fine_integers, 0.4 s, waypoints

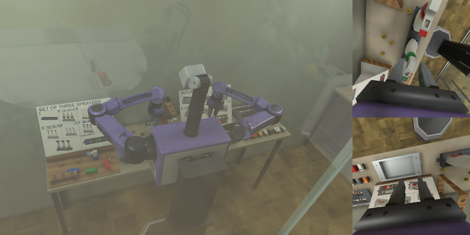R 406 -336 274, 1 0 -100, -4 100 0, 34. L 413 44 279, 0 0 -100, -98 -18 0, 40. Base. Camera -717 455 1361, 68 -33 -65, -34 -93 12
40552,-33632,27407,-589,31350,10,3393,41325,4423,27893,-24069,20151,-48,4011,0,0,0

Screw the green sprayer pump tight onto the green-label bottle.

40513,-33631,27429,-588,31348,11,3393,41273,4403,28585,-30578,7072,-7,4011,1,-4,0
